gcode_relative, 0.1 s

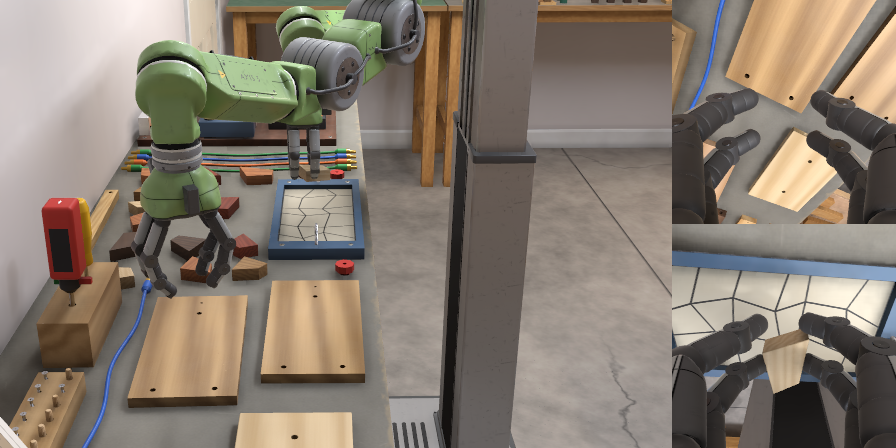R 241 60 104, 0 0 -100, 9 -100 0, 22, tips 18 -19 146, 18 19 147, -18 20 147, -18 -20 147. L 379 625 164, 0 0 -100, -88 -47 0, 39, tips 18 27 147, 18 -27 147, -18 -27 147, -18 27 147. Base. Camera 203 1651 679, -1 -92 -40, -100 1 0

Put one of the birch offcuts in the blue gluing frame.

T1 G91 G1 X0.5 Y-2.2 Z-7.7 A0.0 B0.0 C-0.3 S22.6
T2 G91 G1 X-0.2 Y0.1 Z-1.8 A0.0 B0.0 C0.0 S48.2
T2 M100 (thumb) 0.0 1.0 0.0
T2 M100 (index) 0.0 -1.0 0.0
T2 M100 (middle) 0.0 -1.0 0.0
T2 M100 (ring) 0.0 1.0 0.0
